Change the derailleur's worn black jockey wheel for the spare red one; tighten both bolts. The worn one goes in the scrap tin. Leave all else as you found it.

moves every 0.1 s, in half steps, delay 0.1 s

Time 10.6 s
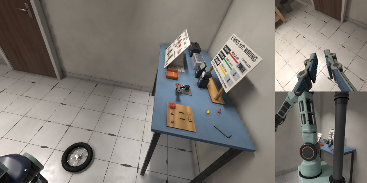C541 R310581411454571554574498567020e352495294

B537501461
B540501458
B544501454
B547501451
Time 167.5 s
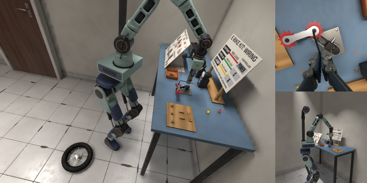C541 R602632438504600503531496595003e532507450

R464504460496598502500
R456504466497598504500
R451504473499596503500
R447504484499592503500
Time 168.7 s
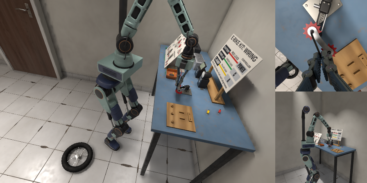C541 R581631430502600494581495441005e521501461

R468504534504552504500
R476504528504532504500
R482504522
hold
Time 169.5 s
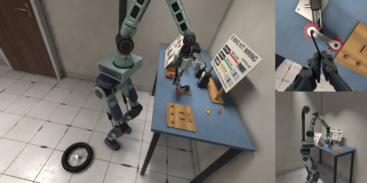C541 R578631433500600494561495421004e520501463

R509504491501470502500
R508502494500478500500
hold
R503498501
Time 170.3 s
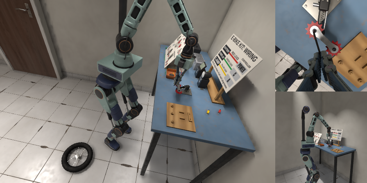C541 R579630431499600495576497435003e521501462

hold
R500500500
hold
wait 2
R508492489499508498500
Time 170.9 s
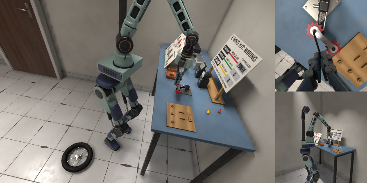C541 R579629432499600495576497435003e520501462

R519484475500518496500
R534484456503532492500
R546490439504546487500
R555492426507558483500
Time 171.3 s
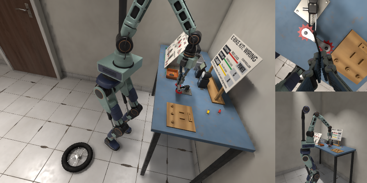C541 R583627426502600496566495425003e522501461

R563490415508564480500
R569492410511566481500
R572496411512566483500
R574510412512564483500
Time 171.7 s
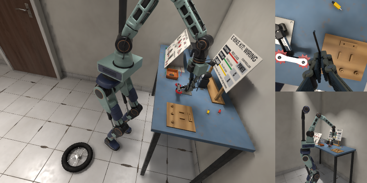C541 R597625409513599499525496403003e531506455

R575524418510558484500
R576540424511550486500
R577550430509542487500
R577556435509538487500
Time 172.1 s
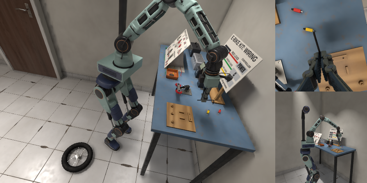C541 R613629390522597501482505402003e546517446

R575558436508538489500
R572556437508536489500
R568554444508532489500
R556546454508526489500
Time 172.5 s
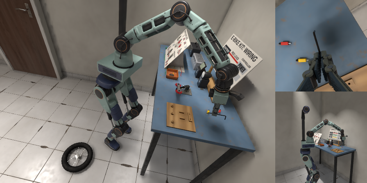C541 R629642376529596500455514412003e558534435

R543540465507520492500
R530536479504514494500
R519536488501508497500
R507530496
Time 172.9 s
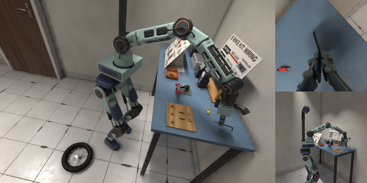C541 R639651367534594501443521421003e563548427

R502522499
R500518500
R500514500
R500508500
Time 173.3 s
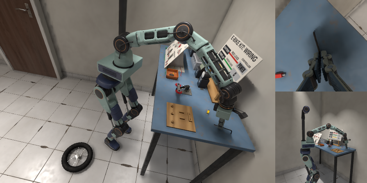C541 R640656367534594500442521421003e564551426

hold
hold
R500500500500500500520
hold
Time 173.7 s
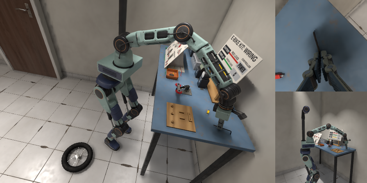C541 R640657367534594500442521421003e564552426

hold
hold
hold
hold
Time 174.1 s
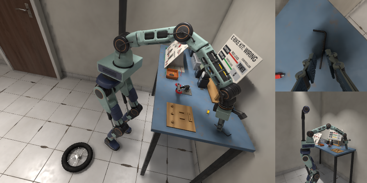C541 R640657367534594500442521421026e564552426

hold
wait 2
R500500500
R500490500
R500474500
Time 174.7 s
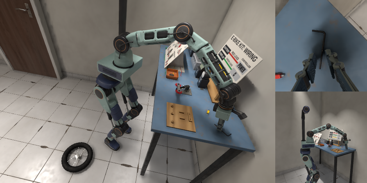C541 R640657367534594500442521421026e564552426

R501460502
R501452502
R500464500
R500482500
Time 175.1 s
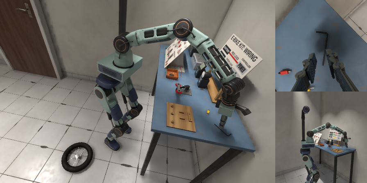C541 R640648367534594500442521421026e563548427

hold
hold
hold
R487484506499502494540
R474464515499502489540
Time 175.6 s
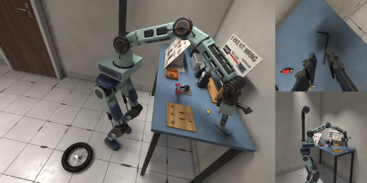C541 R640647367534594500442521421026e562547428

R462444523497500486540
R457438526496500484540
R451432531496500482540
R445428534495500480540
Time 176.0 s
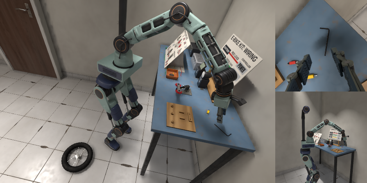C541 R632637371544590497444525421058e553530432

R445428534497500481540
R448432530498500483540
R457442526497500486537
R464452522498500487500
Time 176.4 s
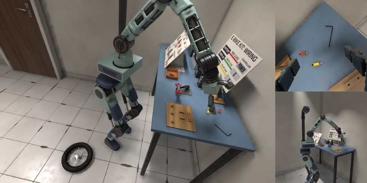C541 R621621379557582494447530421115e535512437

R473462518499500489500
R481474512501500493500
R489486505501500497500
hold
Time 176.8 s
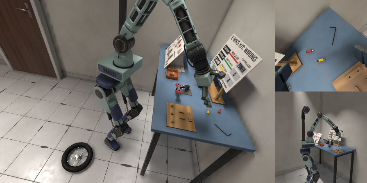C541 R614612383564577492450533420138e524505440

hold
hold
hold
hold
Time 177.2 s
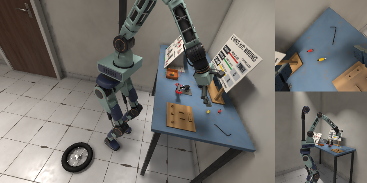C541 R614612383564577492450534420138e523504440

hold
hold
hold
hold
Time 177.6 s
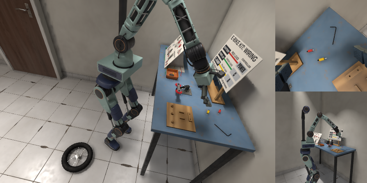C541 R614612383564577492450534420138e523504440

hold
hold
hold
hold
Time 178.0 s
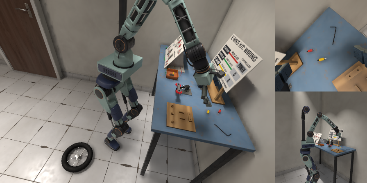C541 R614612383564577492450534420138e523504440

done
